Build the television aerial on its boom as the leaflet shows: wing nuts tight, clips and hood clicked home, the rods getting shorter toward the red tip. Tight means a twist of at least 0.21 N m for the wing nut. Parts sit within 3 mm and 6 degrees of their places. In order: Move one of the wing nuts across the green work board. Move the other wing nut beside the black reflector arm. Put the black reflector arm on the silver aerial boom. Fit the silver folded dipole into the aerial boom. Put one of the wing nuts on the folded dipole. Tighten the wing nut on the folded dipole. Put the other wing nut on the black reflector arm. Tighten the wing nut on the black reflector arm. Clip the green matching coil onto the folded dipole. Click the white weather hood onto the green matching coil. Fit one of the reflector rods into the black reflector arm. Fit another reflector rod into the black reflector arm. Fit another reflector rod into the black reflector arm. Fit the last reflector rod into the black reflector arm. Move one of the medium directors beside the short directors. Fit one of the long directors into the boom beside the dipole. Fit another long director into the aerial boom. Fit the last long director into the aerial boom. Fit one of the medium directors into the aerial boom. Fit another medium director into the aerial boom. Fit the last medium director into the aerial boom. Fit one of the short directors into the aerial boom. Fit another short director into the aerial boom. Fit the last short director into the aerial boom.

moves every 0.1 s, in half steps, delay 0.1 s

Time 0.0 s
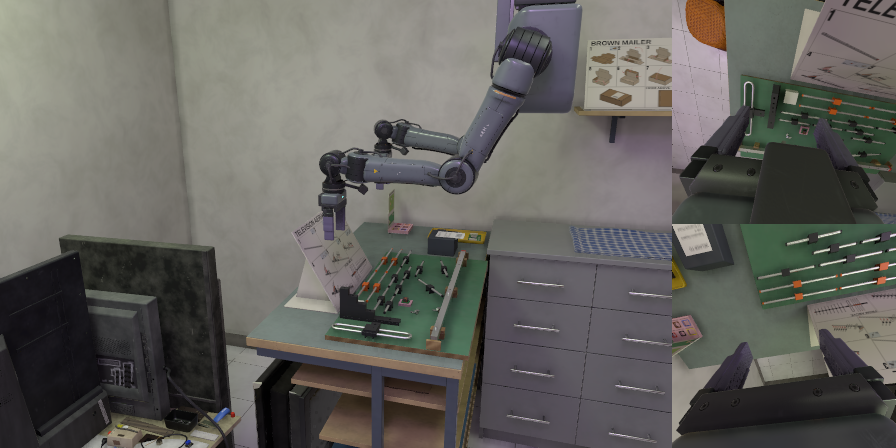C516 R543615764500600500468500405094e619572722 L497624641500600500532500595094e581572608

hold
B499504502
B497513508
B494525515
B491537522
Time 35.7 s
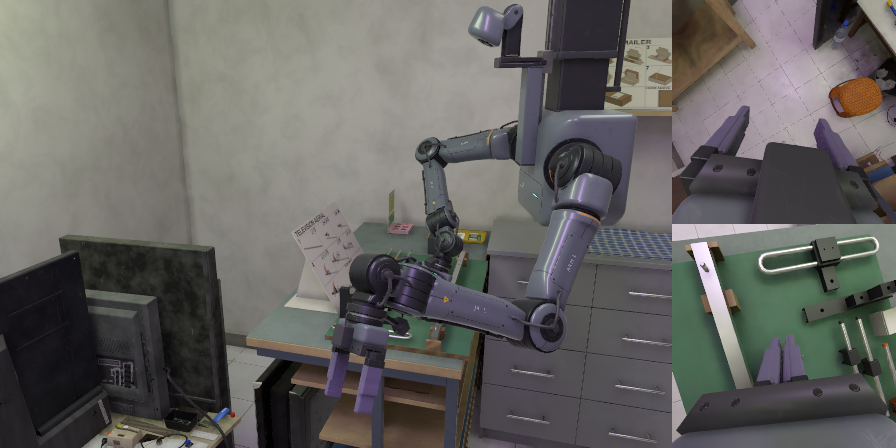C516 R560679621458585468413472540007e582576710 L501635442476588459454526585094e594624487

R485494462455458527500e570552534
R485494462451460522500e540540513
R487498463452464513500e507532492
R492508467457468507500e490536477
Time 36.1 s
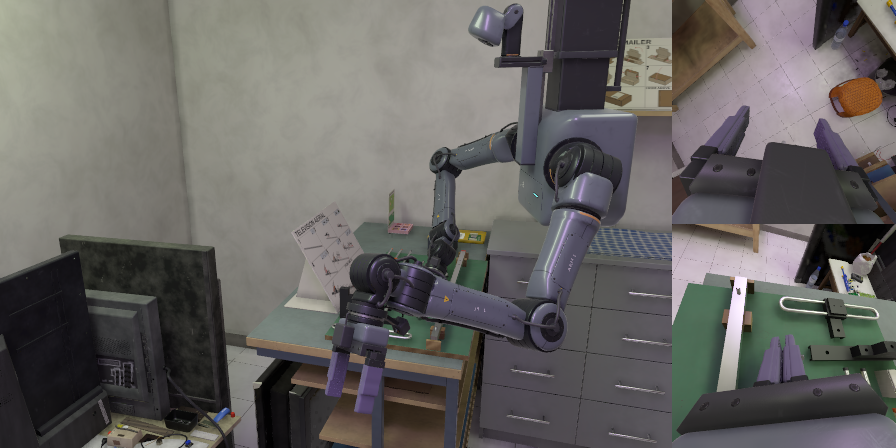C516 R556679613460560431409464521007e595586716 L502635442476588459454526585094e594624487

R497524481473480502500e489534474
R500532494489494500500
R501522498
hold
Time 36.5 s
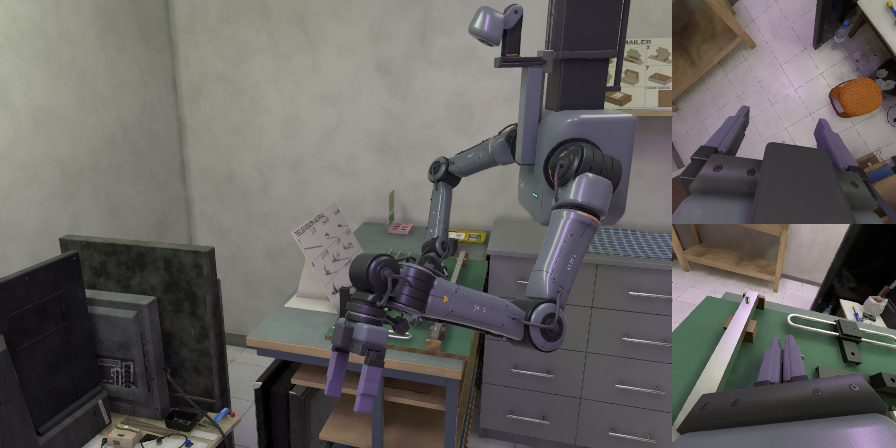C516 R555683608470543415408464514007e593593711 L501634442476588459454527585094e594623487

R500502500500500500500
hold
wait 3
R500502500500500500510
R500502500500500500507
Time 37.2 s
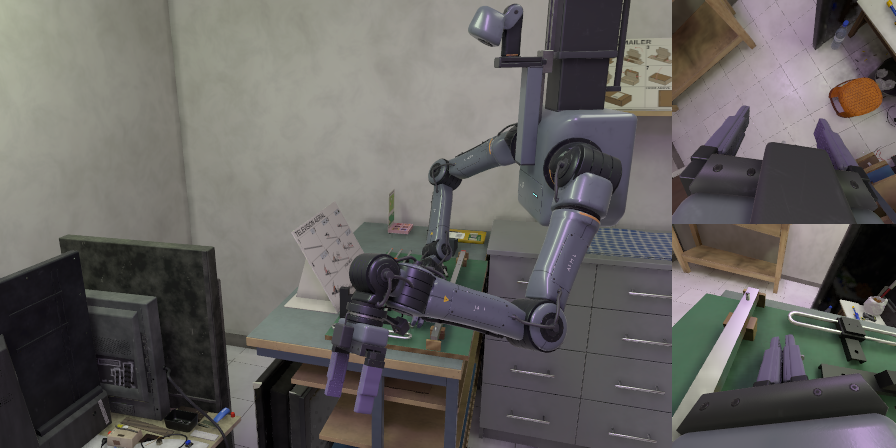C516 R555684608470542414408464515007e593594711 L501635442476588459454526585094e594623487

hold
hold
R497494501
R495476502503502499500
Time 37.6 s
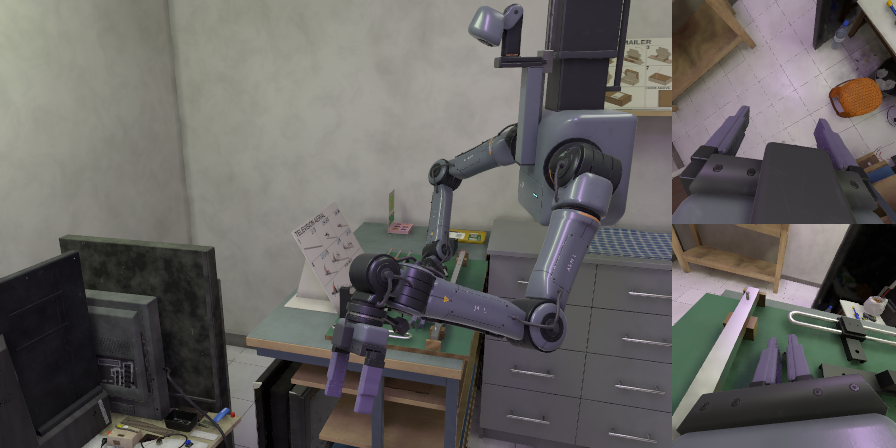C516 R555684608470542414408464515014e593594711 L501635442476588459454527585094e594623487

R487458506509506499508
R461448517529520496500
R438446527549536491517
R434446532552542482500
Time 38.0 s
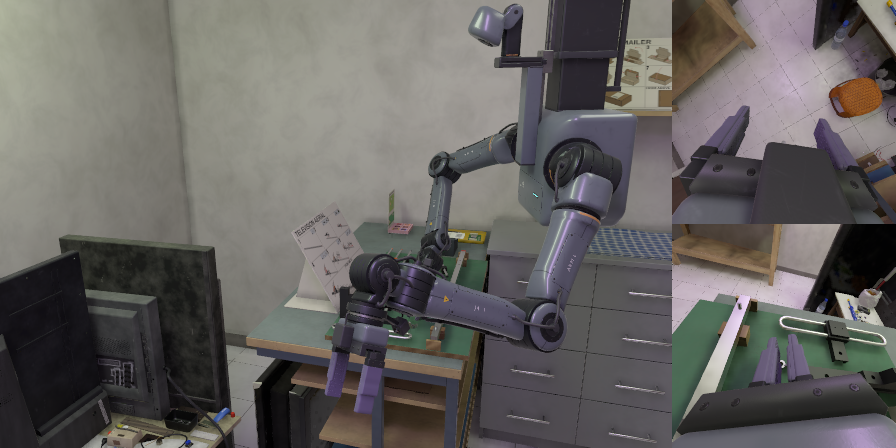C516 R551676610465551422408464518014e593586715 L501635442476588459454527585094e594623487

R440450532548542476513
R443456531543544472500e424426453
R445460530536550469500
R445466530530556467503
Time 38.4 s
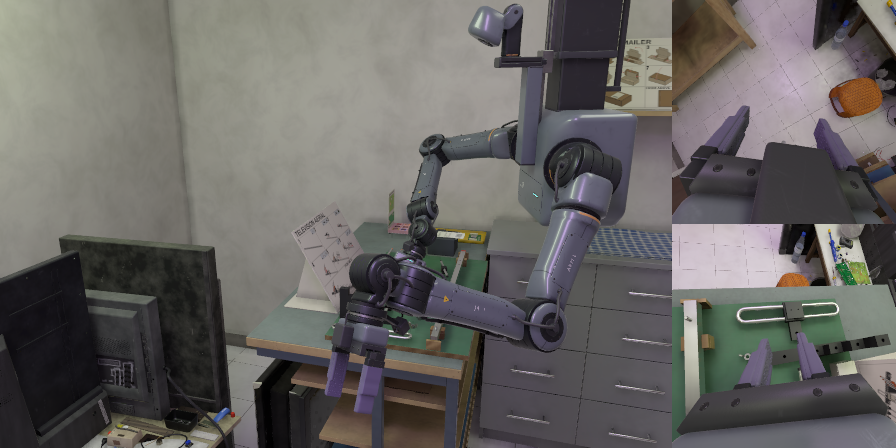C516 R538665617457580459411470535037e582571711 L501635442476588459454527585094e594623487

R452476529523560468500
R458484524516564470500
R463492522508564473500
R467496519504562478500
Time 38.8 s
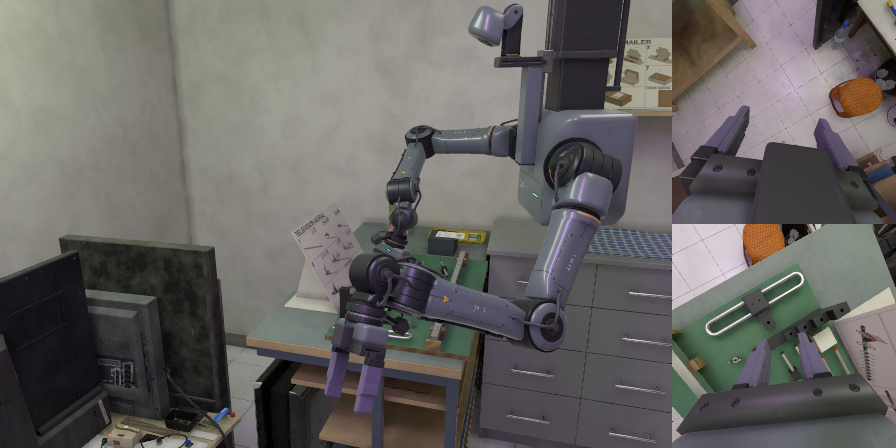C516 R526659624468595493432482571040e566563692 L501635442476588459454527585094e594623487

R470500516502562479500
R471502512499562480500e479504455
R470502512498560482500e483504461
R470500512495560485500e489508472
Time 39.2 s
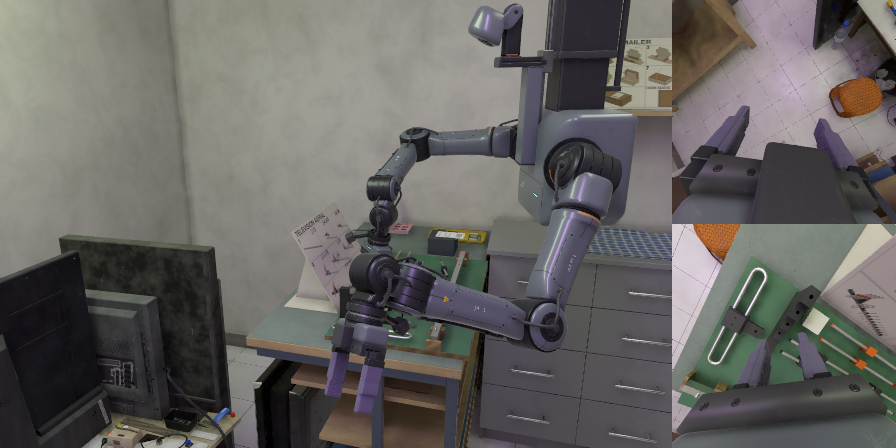C516 R520659627481598504465490593040e563563685 L501635442476588459454527585094e594623487

R471502512492560486500e492500477
R472502511491558486500e489488474
R471500508490554487500e490488477
R476502506492542493500e493492484
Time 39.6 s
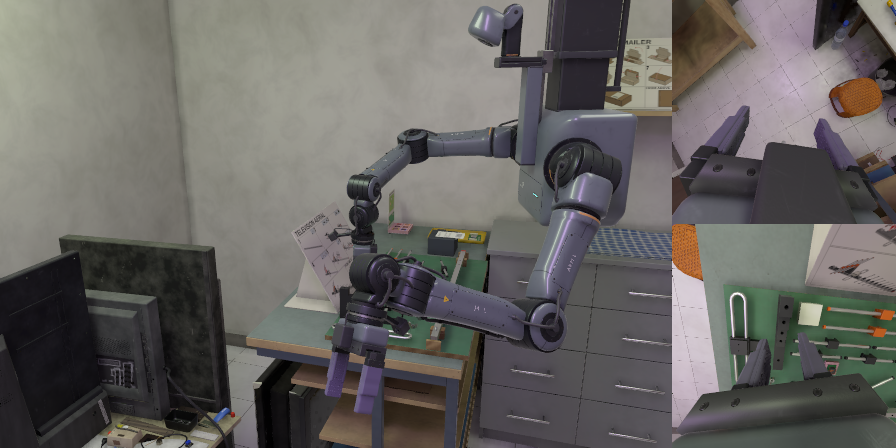C516 R513659630497600503515497599040e560562678 L501635442476588459454527585094e594623487

R485510505495526496500
R492512503497514497500
R498508499498506499500
hold
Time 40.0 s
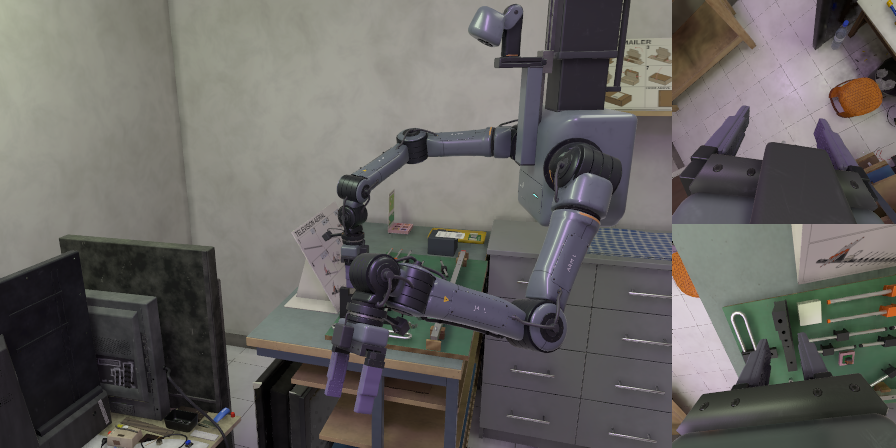C516 R510661631501600500532500595040e559563676 L501635442476588459454527585094e594624487

hold
hold
hold
R501520503
R501542503
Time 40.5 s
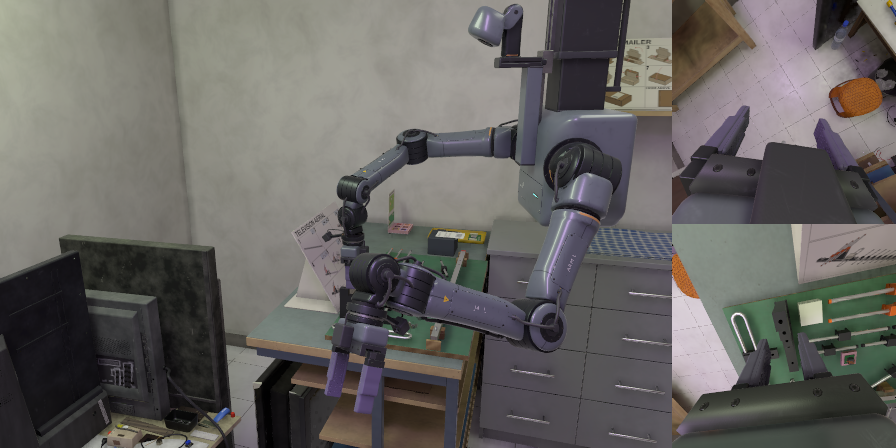C516 R510662630500600500533500595040e559564676 L501635442476588459454527585094e594624487

R502556501
R503556499
R500540500
R499522502500500500460
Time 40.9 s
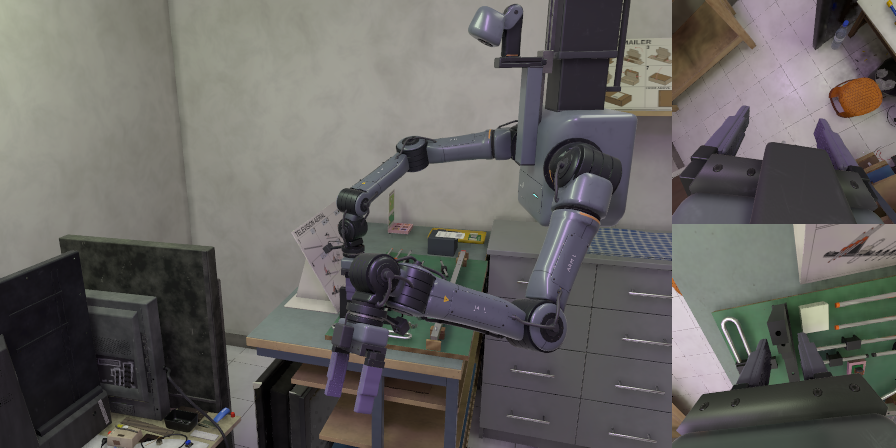C516 R510673631501600500533500595040e559571673 L501635442476588459454527585094e594624487

R500510500
hold
R500500500
hold
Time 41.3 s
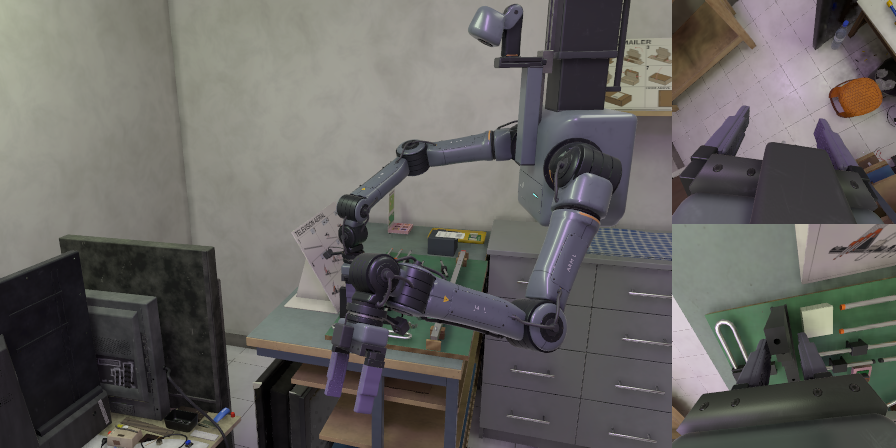C516 R510675631500600500533500595039e559572673 L501635442476588459454527585094e594624487

hold
hold
hold
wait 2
R500476500
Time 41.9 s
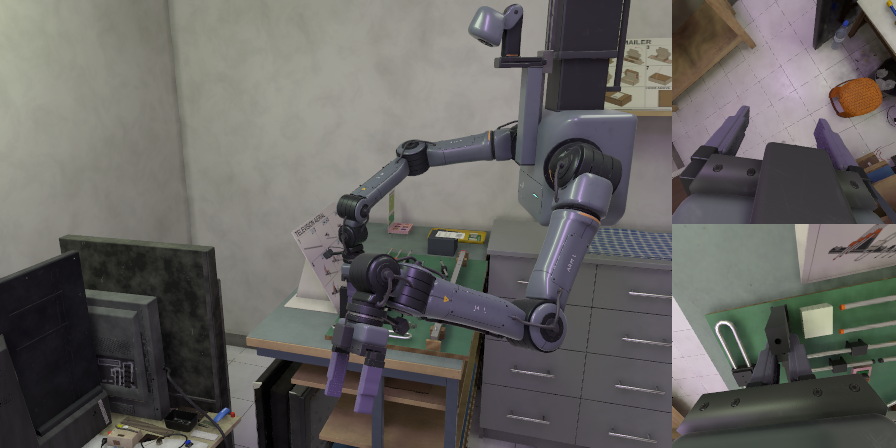C516 R510675631500600500533500595018e559572673 L501635442476588459454527585094e594624487

R507454498500504500500
R540448492497526501500
R579452484496552500500
R610468477493572502500e532504573
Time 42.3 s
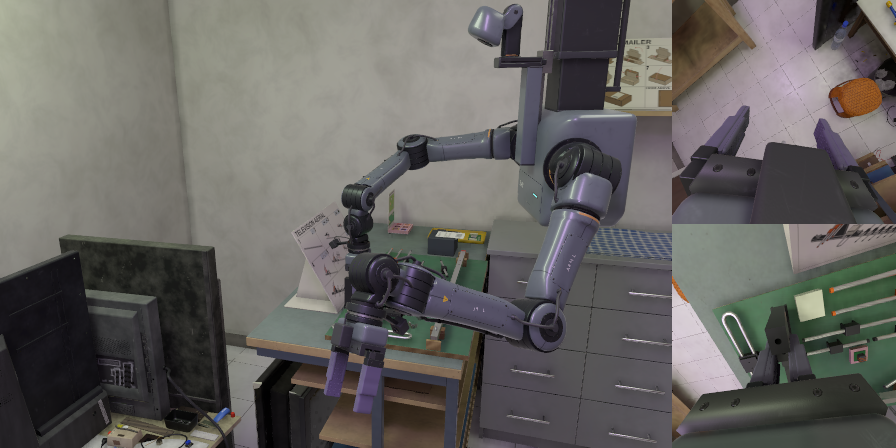C516 R516666629499600499546502589018e561568679 L501634442476588459454526585094e594624487

R623482471490582503500e535518565
R628488470492584503500e530526548
R624490473492582503500e523524530
R616492477494578504500e512520513
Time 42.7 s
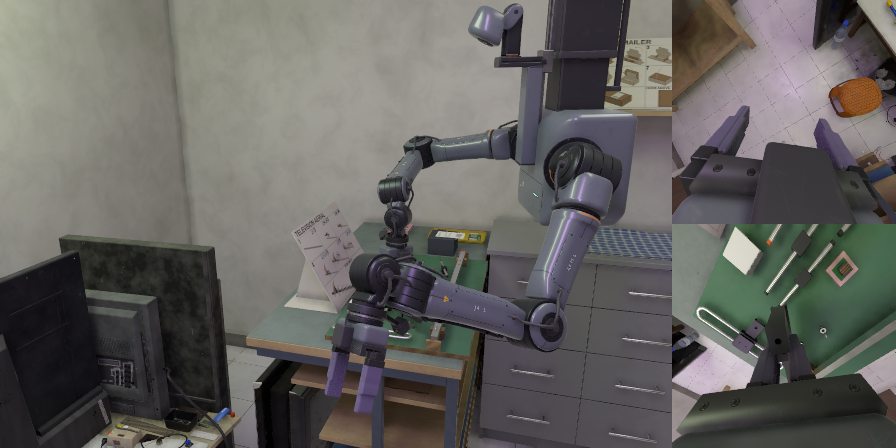C516 R547661623492600494592509539018e569572694 L501635442476588459454526585094e594624487

R608490478496574505500e497510492
R599490477496568505500e477482465
R594492479498564506500e458456436
R586496484499558504500e455450418
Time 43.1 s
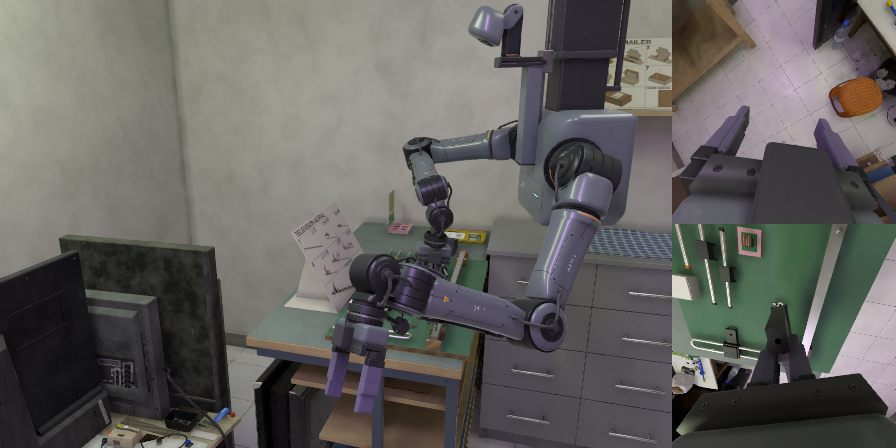C516 R567659618486599497599514493018e567572691 L501635442476588459454527585094e594623487

R559510491499542502500e466464429
R529522496500522500500e480478451
R509518499e492488476
R500506500500502500500e495488490
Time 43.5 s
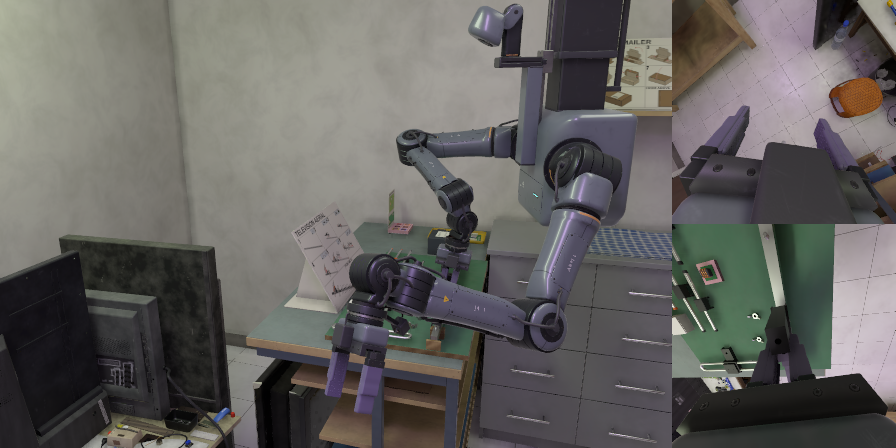C516 R578662616484599500593516468018e559564676 L501635442476588459454527585094e594623487

Re499490491
hold
R500500500
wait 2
R502512501499500502500
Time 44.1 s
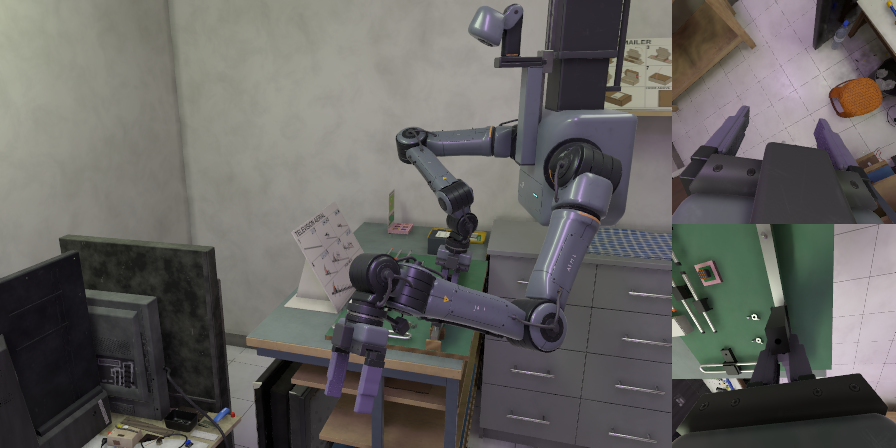C516 R578663616484599500593516467018e559562675 L501635442476588459454527585094e594623487

R504522501
R499514502499500502500
R493504502500500500500
R488502504497500490500
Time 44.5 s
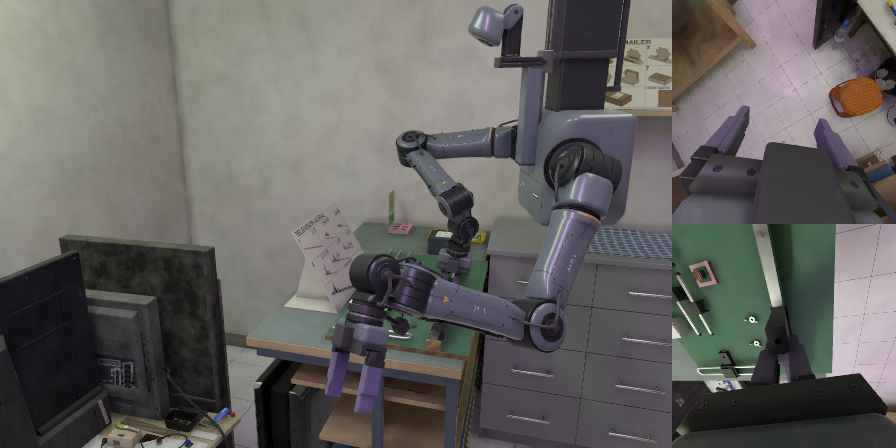C516 R578666617483598500593516468018e559565675 L501635442476588459454527585094e594623487

R488502504493500480500
R490502505493500480500
R493504502498500484500
R494506498502500490500
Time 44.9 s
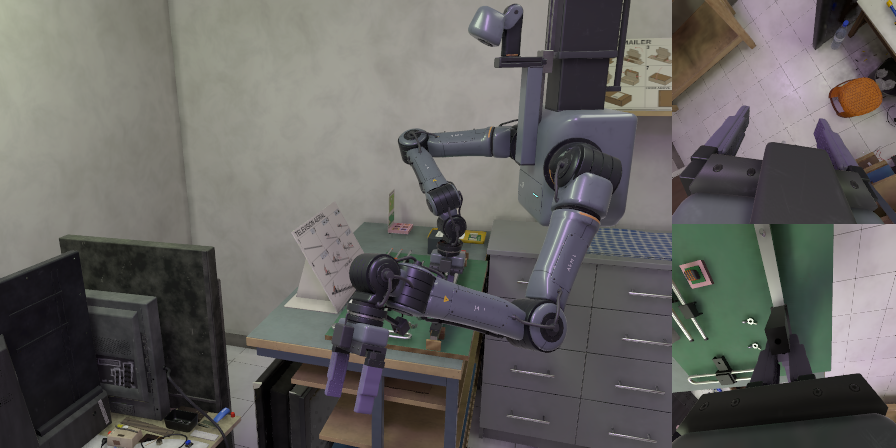C516 R576666618496600496594503467018e563565685 L501635442476588459454526585094e594623487

R497508497505500493500
R501508498506500496500
R501504498504500500500
hold
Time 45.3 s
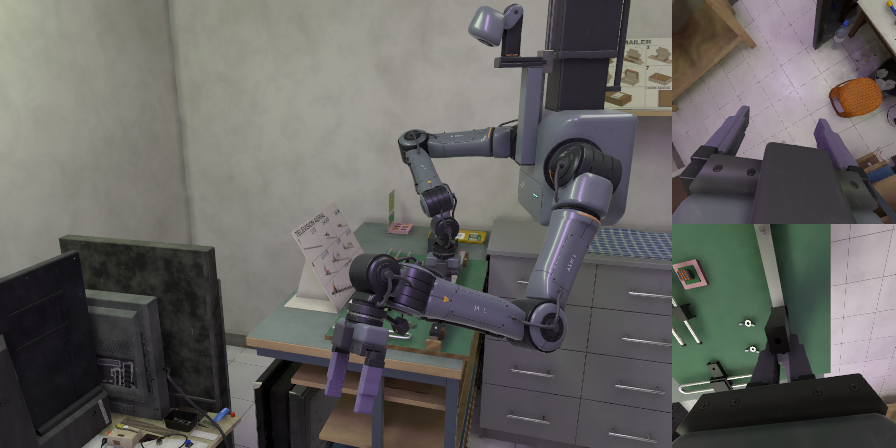C516 R575668617500600498594499467018e562565682 L501635442476588459454527585094e594623487

R500502500
R500502500500500500500
hold
R500502500500500500522
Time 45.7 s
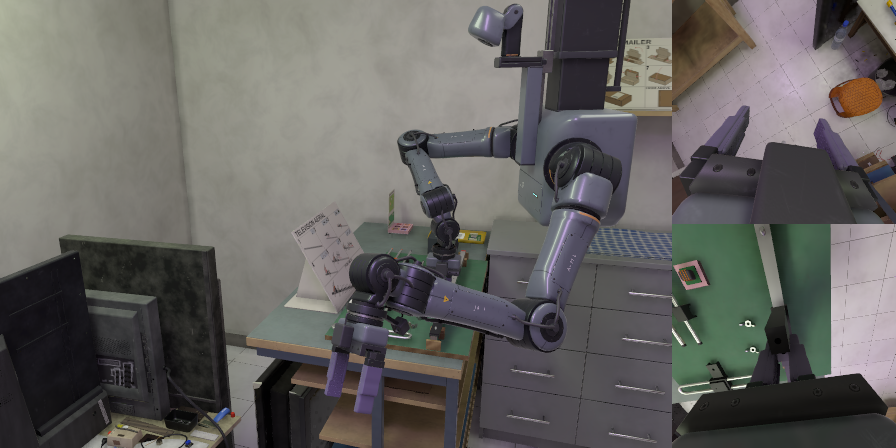C516 R575668617500600500595500467018e561565681 L501635442476588459454527585094e594623487

hold
hold
hold
hold
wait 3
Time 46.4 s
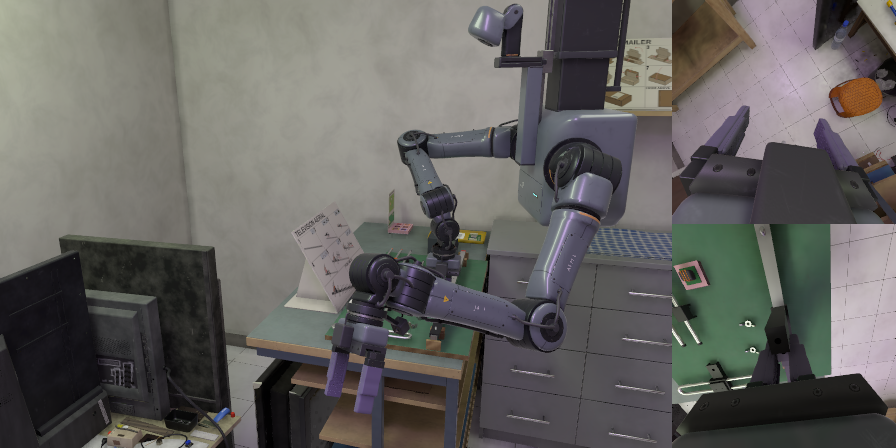C516 R575668617500600500594500467018e561565681 L501635442476588459454527585094e594623487

hold
hold
R500496500
R500480500
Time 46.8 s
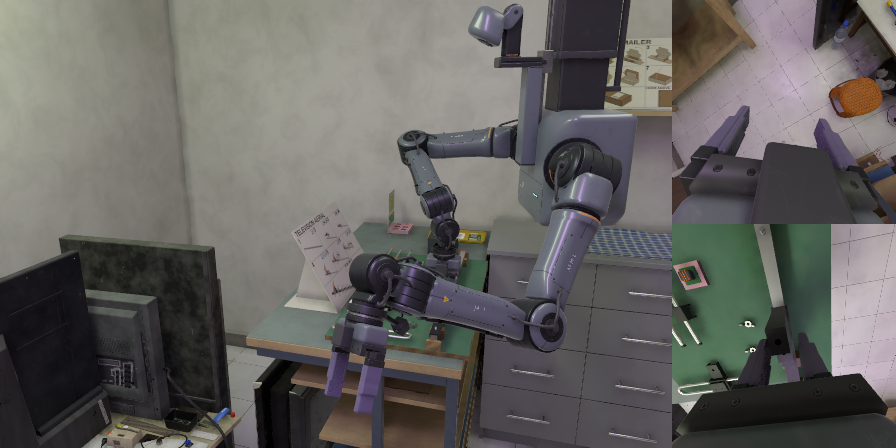C516 R575668617500600500595500467040e561565681 L501635442476588459454527585094e594623487

R496460499
R481442495e497452501
R459440488500500500504e499446497 Le500500500
R426478480
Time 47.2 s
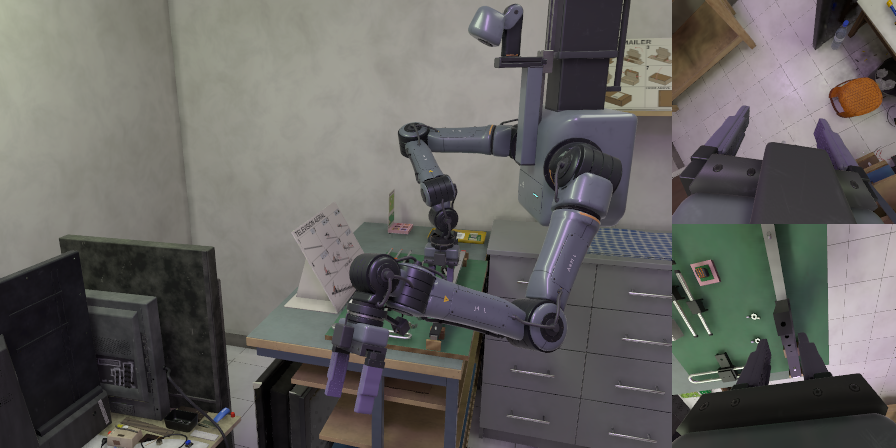C516 R572658616500600499595500467040e561559682 L501635442476588459454527585094e594623487

R401524472500500500506
R392546468
R389550470500498500508e484524448
R391550472e483524440
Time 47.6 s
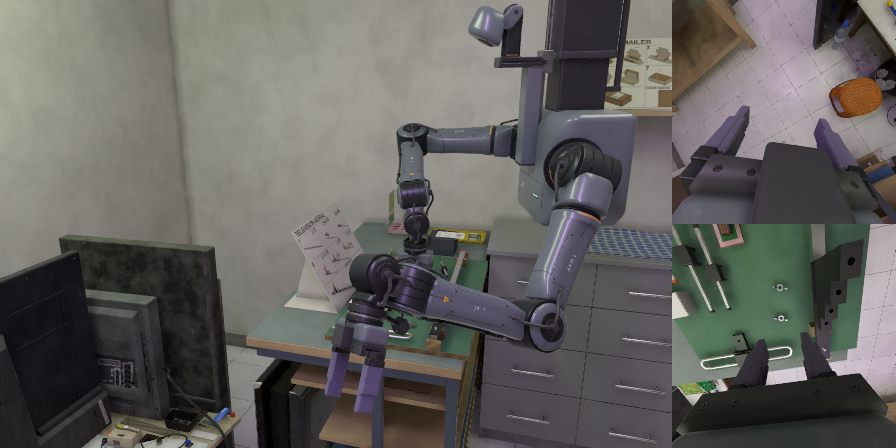C516 R548664609501600500595499468048e558560673 L501635442476588459454527585094e594624487

R391548472e485528434
R399546473
R413542477501500503500
R442536484
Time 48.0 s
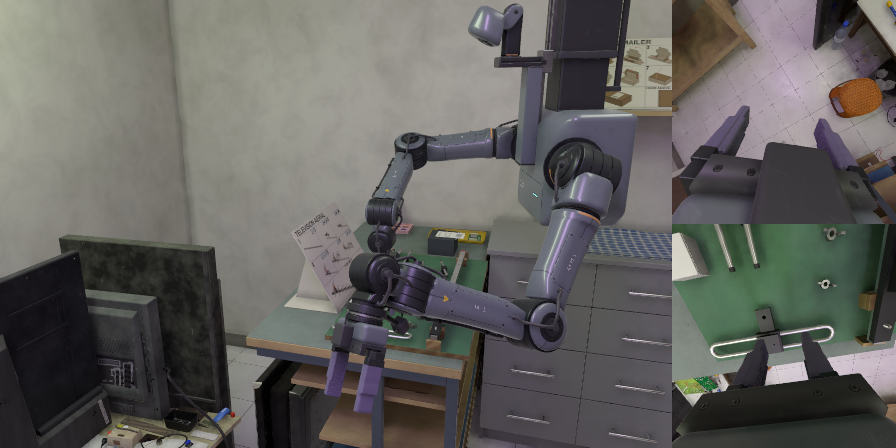C516 R527673604501600500595499468048e556565662 L501634442476588459454527585094e594623487

R469528490499500502503
R488516497
R497506501
R500502500
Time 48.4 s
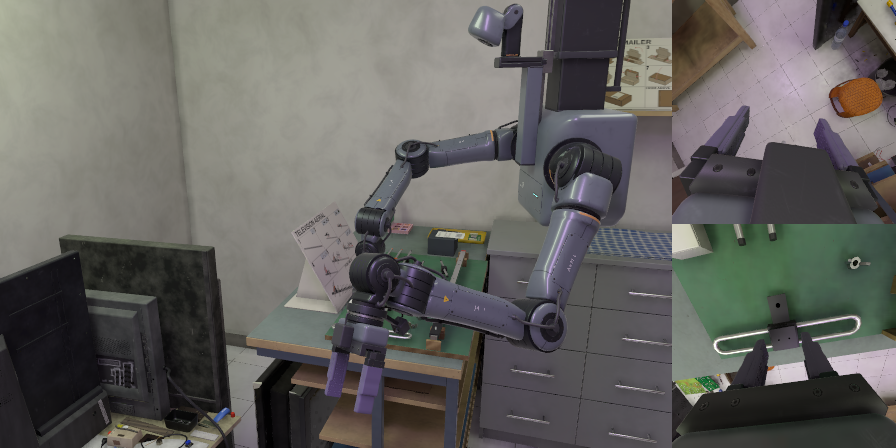C516 R521678602500600500595500468048e556570655 L501635442476588459454527585094e594623487

hold
hold
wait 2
R500516500
R500528500
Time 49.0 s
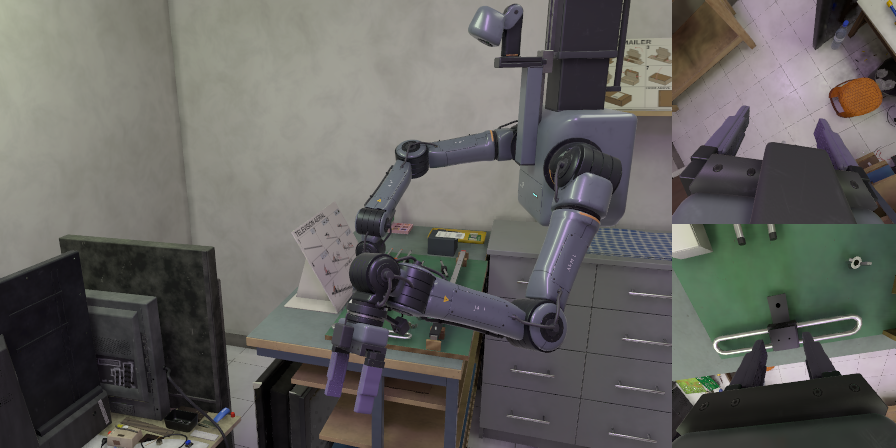C516 R521678602500600500595500468051e556570655 L501635442476588459454527585094e594623487

R501526498
R500518500502500501478
hold
hold
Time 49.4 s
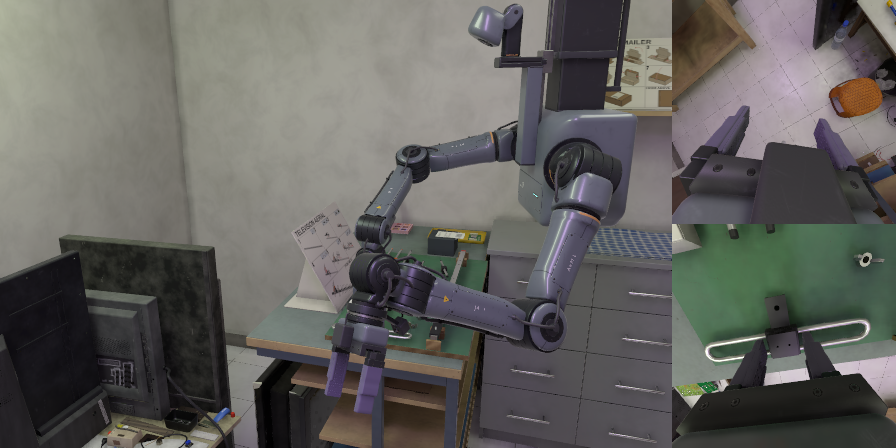C516 R521684602500600500595500468051e556573653 L501635442476588459454527585094e594623487

hold
hold
hold
hold
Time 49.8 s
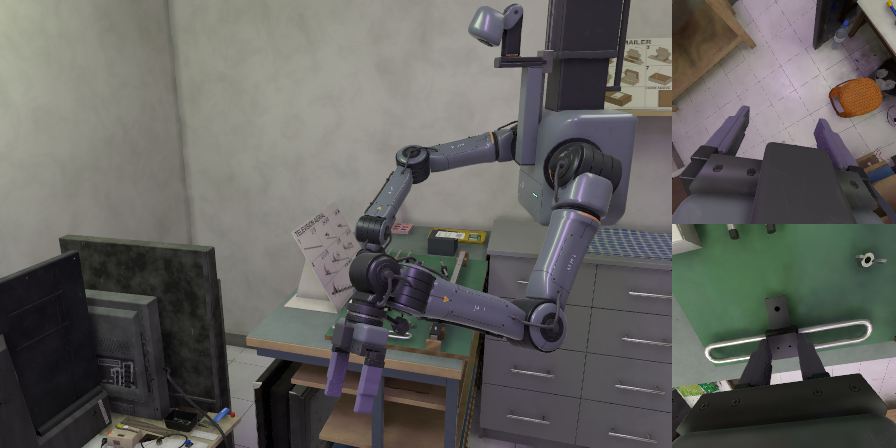C516 R521684602500600500595500468036e556573653 L501635442476588459454527585094e594623487

R500500500500500500492
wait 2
R500476500
R500448500
R497420501e495444519
R500402500e496434522
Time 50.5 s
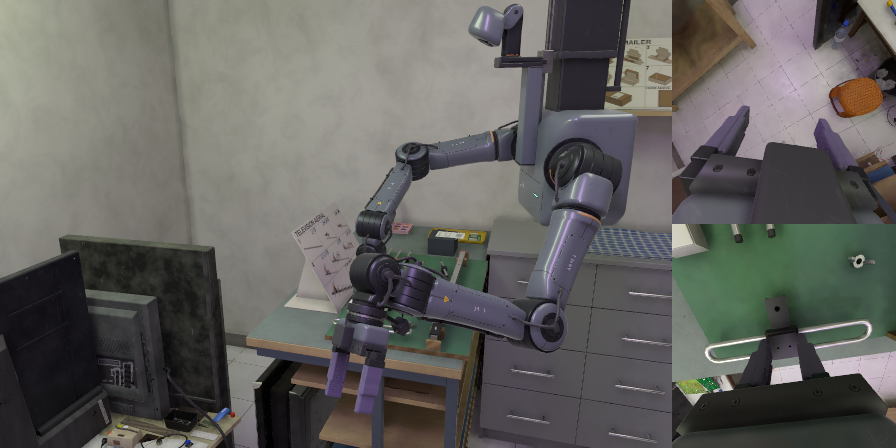C516 R521676602500600500595500468036e556566656 L501635442476588459454526585094e594623487

R509392506e499430530 Le500500500
R522396515e505432543
R551412533504502501500
R581432551507502503500e518436565
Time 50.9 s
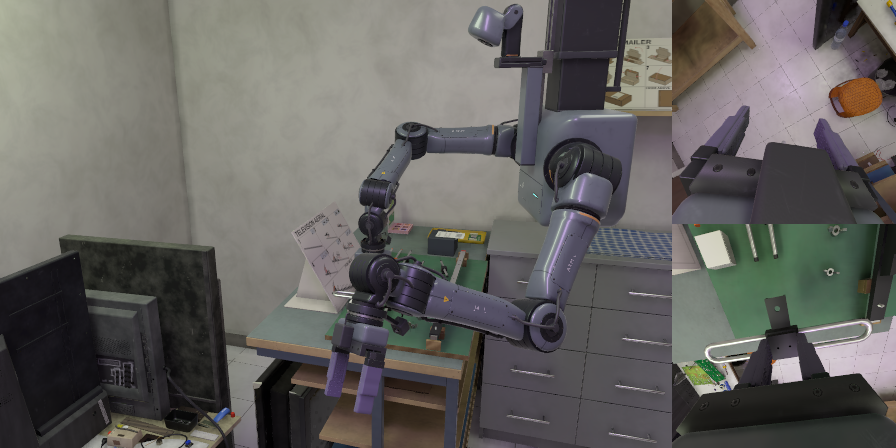C516 R523655603499600500595501468036e556555662 L501635442476588459454526585094e593624487

R602458563507500503500e522440564
R614482570509500504500e524462565
R621492575509500504500e525484563
R619494575509500504500e524470548
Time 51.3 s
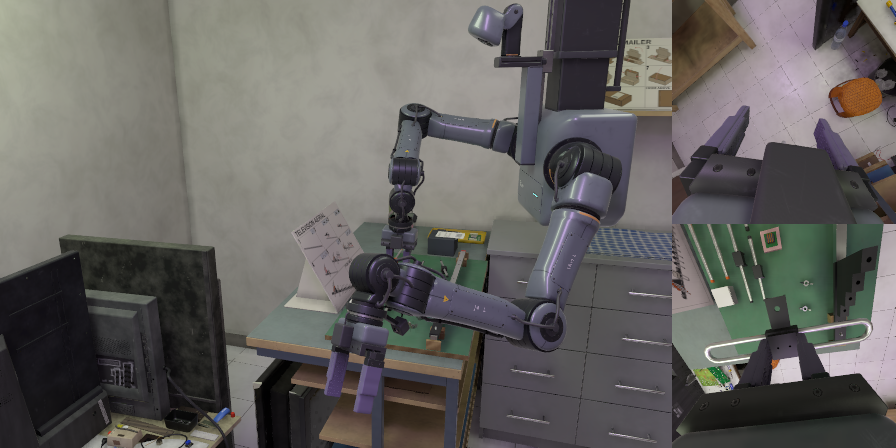C516 R548645619495600507594507468036e562543680 L501635442476588459454526585094e594623487

R615500573509500504500e521464530
R609512568509500504500e512488520
R590544555506500502500e499528508
R565574538504500501500
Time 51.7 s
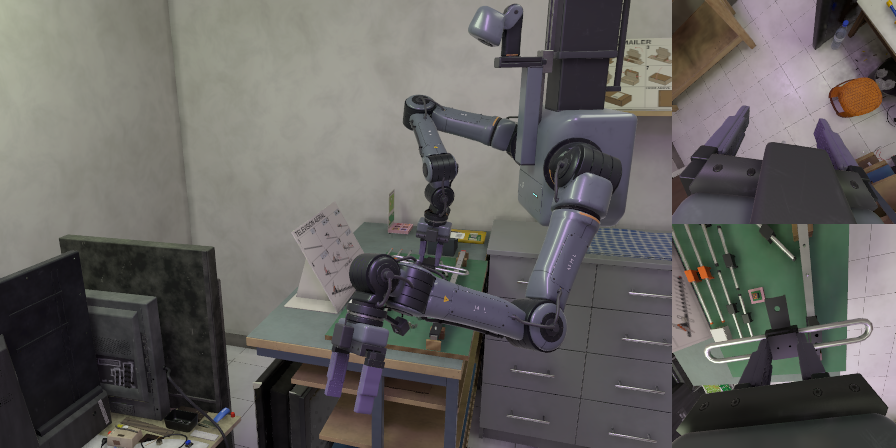C516 R572646634491599513594513468036e565541685 L501635442476588459454526585094e594623487

R533588519e486586497
R512590507502500501500e488590497
R503572503e495566496 Le500500500
R499550502e498538495
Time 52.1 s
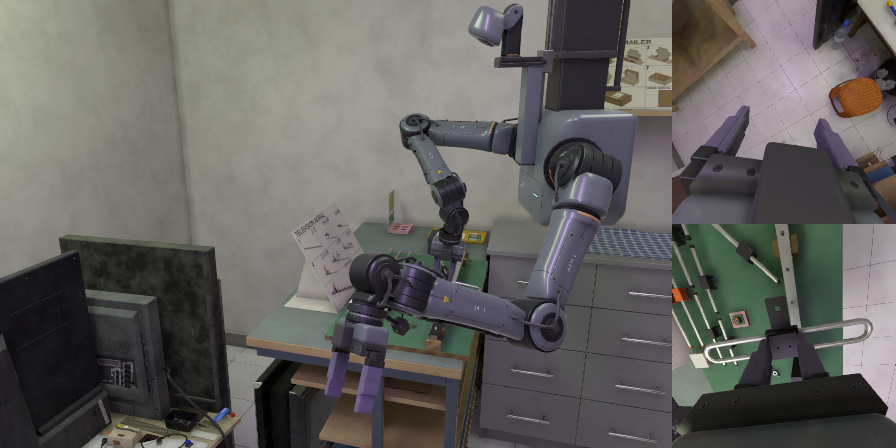C516 R579665638491598515594514468036e562558684 L501634442476588459454527585094e594623487

R500526500e500524500
R500506500e502508501
R500502500
hold
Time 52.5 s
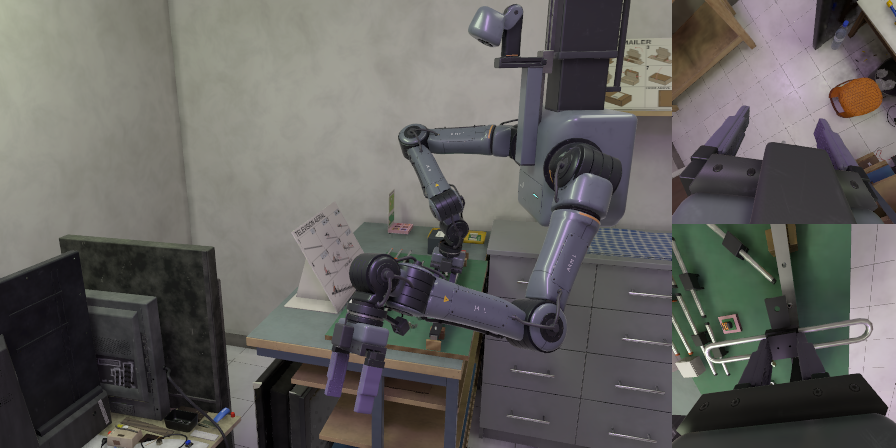C516 R579670638490598515594514469036e562561684 L501634442476588459454527585094e594624487

hold
hold
hold
R513500494500500504500
R526502489502500507500
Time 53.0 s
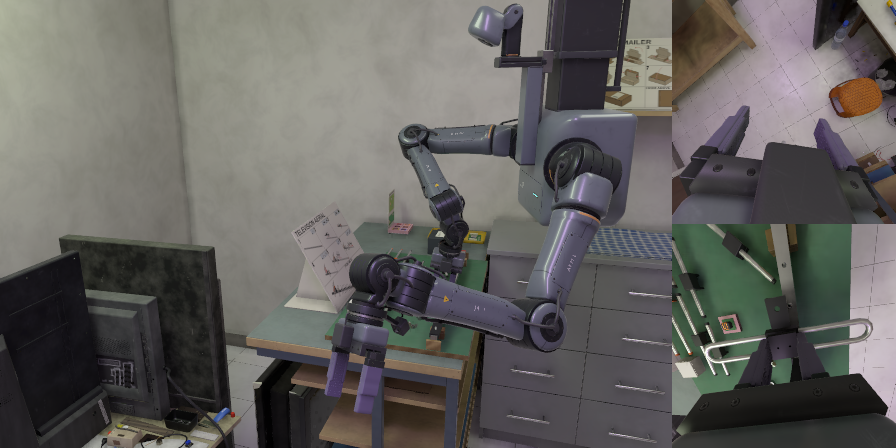C516 R579671638490598515594514469036e562561684 L501635442476588459454527585094e594623487

R525508491
R512510496
R503512499
R500514500
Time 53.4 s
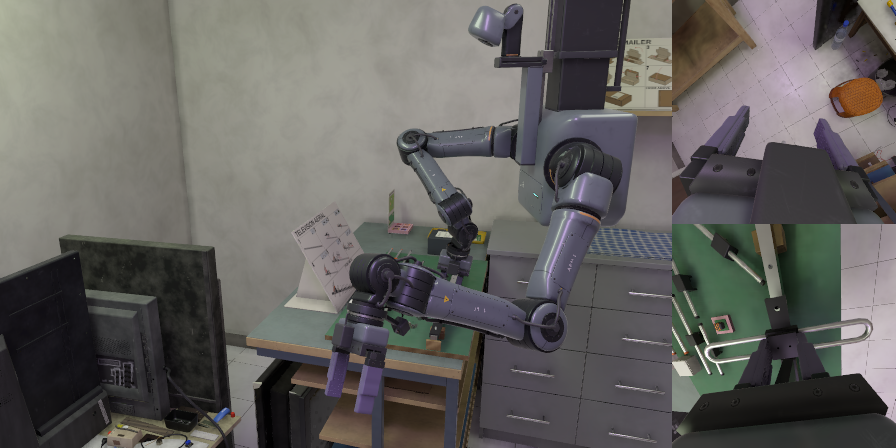C516 R583672636487598515593517469036e560564679 L501635442476588459454527585094e594623487

R497508501
R493502502
R492500503497500490500
R495502502493500480500
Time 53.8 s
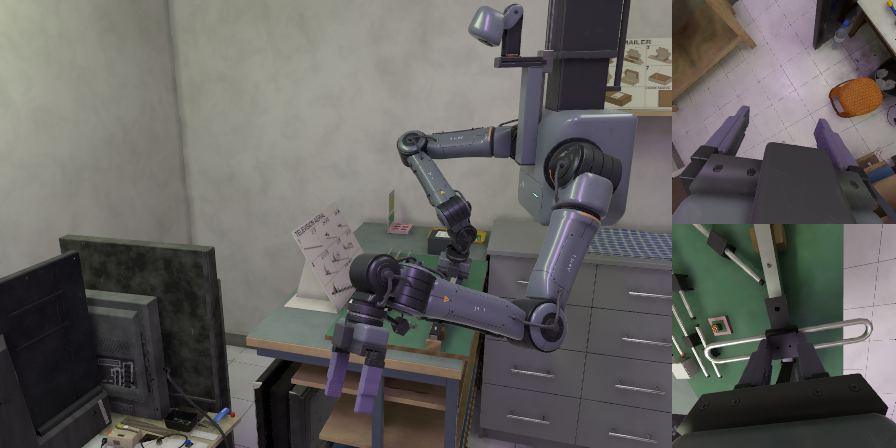C516 R583674636488598515594516469036e561565682 L501635442476588459454527585094e594623487

R495504502488500480500e530500561
R497506501486500486500e537516566
R499508502484502496500
R500510504484500502500e543520560
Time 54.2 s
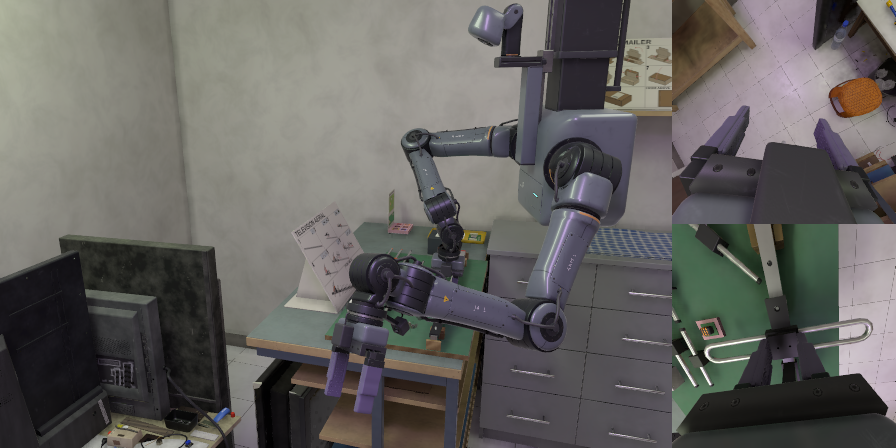C516 R582675637501600506595501468036e569567695 L501635442476588459454526585094e594623487

R501506503490500503500e528514539
hold
hold
hold
